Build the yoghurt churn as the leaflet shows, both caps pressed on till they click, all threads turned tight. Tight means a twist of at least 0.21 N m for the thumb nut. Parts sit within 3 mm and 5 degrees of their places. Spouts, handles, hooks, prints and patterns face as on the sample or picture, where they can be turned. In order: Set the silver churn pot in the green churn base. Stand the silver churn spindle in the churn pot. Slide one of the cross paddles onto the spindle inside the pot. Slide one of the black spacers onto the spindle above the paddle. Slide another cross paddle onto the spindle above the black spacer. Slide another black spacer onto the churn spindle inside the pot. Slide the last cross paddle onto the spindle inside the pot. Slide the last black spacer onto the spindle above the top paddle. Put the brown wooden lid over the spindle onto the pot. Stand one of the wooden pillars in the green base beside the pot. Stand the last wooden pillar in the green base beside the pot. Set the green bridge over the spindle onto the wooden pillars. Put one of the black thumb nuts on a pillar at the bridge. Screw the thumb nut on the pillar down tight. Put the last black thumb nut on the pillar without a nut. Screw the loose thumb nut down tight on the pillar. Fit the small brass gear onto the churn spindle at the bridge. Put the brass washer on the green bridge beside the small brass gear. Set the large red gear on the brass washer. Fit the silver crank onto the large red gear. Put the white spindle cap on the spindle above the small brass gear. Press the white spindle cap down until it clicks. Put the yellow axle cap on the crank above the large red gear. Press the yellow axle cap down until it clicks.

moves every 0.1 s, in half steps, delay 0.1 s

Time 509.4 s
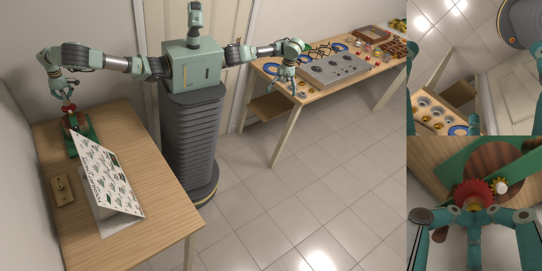C548 R341723501500600500450500414000t500492631i506503632m494503632e391635463 L622709537500600500409500459142t500582647i571459647m429459647e633682599

R522404505t500480505e542448503
R535412507m491505501e548446502
R547420508e552446501
R559432510e557450497
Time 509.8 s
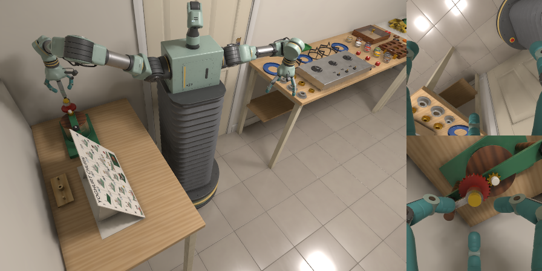C548 R343708502500600500450500414057t500464640i532518640m468518640e397627463 L622709537500600500409500459142t500582647i571459647m429459647e633682599

R565442510e561454494
R571458511e562460492
R571470511t500499500
R563480512
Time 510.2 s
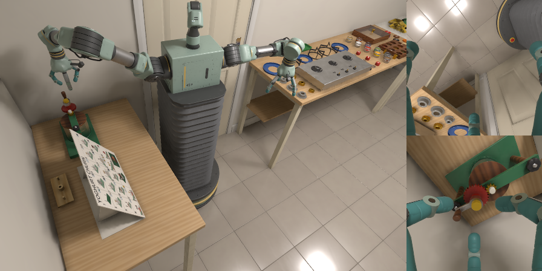C548 R354698503500600500449500414059t500463640i533519640m467519640e407619463 L622709537500600500409500459142t500582647i571459647m429459647e633682599

R551488511
R531496506
hold
R502500502
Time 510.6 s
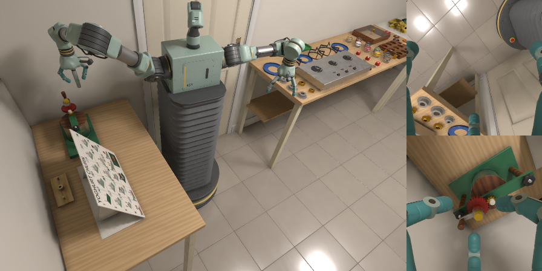C548 R363696504500600500450500414060t500462640i533519640m467519640e414616462 L622709537500600500409500459142t500582647i571459647m429459647e633682599

hold
hold
hold
hold
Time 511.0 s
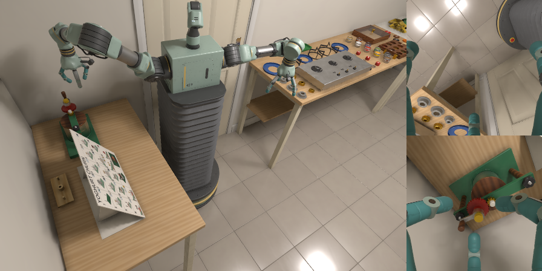C548 R364696504500600500450500414060t500462640i533519640m467519640e414616461 L622709537500600500409500459142t500582647i571459647m429459647e633682599

hold
hold
hold
hold
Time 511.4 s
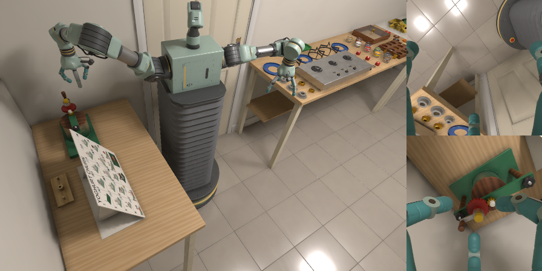C548 R364696504500600500450500414060t500462640i533519640m467519640e414616461 L622709537500600500409500459142t500582647i571459647m429459647e633682599

hold
hold
hold
hold
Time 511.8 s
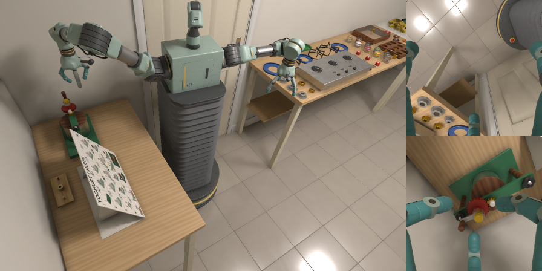C548 R364696504500600500450500414060t500462640i533519640m467519640e414616461 L622709537500600500409500459142t500582647i571459647m429459647e633682599

done
